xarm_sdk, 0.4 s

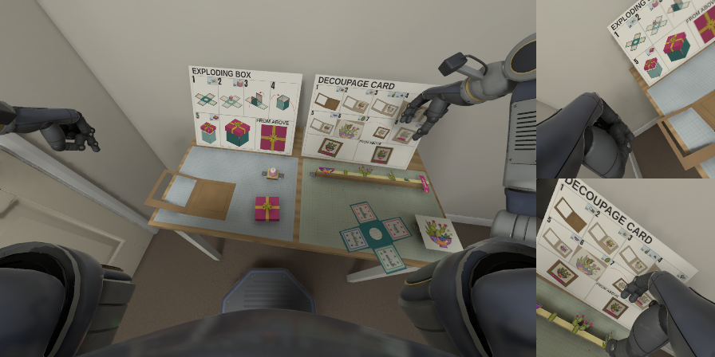R 500 -399 250, -8 11 -99, 98 -15 -10, 64, tips 15 7 125, 24 84 126, 6 87 125, -10 40 66, -21 39 60. L 416 437 252, -1 -6 -100, -98 18 0, 0, tips 21 -44 80, 17 -48 125, 6 -44 74, -10 -40 66, -22 -38 60. Base. Head 0 56. Camera 104 0 580, 56 0 -83, 0 -100 0
right.set_servo_cartesian([500.1, -398.5, 249.8, -174.4, -5.4, 81.1])
right.set_gripper_position(566)
right.move_thumb(15.3, 6.9, 124.5)
right.move_index(23.8, 84.4, 125.7)
right.move_middle(6.0, 87.2, 125.4)
right.move_ring(-10.1, 40.2, 66.0)
right.move_little(-21.1, 39.0, 59.7)
left.set_servo_cartesian([416.4, 437.4, 251.9, -180.0, -3.7, -100.3])
left.set_gripper_position(0)
left.move_thumb(21.2, -44.4, 80.4)
left.move_index(17.3, -47.7, 124.5)
left.move_middle(6.1, -43.7, 74.1)
left.move_ring(-9.8, -40.3, 66.2)
left.move_little(-22.3, -38.3, 60.3)
base.move(0.0, 0.0, 0.0)
head.move(0.0, 56.0)

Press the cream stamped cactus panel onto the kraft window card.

right.set_servo_cartesian([457.4, -434.9, 227.3, -164.6, -11.9, 66.7])
right.set_gripper_position(278)
right.move_thumb(15.2, 22.8, 124.6)
right.move_index(23.8, 64.8, 125.7)
right.move_middle(6.0, 68.0, 125.4)
right.move_ring(-10.7, 39.8, 66.6)
right.move_little(-20.8, 39.1, 59.7)
left.set_servo_cartesian([416.3, 411.2, 203.6, -177.7, -8.9, -116.7])
left.move_thumb(20.8, -43.8, 80.5)
left.move_index(17.3, -48.1, 124.1)
left.move_middle(6.1, -43.7, 74.0)
left.move_ring(-9.8, -39.8, 66.2)
left.move_little(-22.2, -38.3, 60.2)
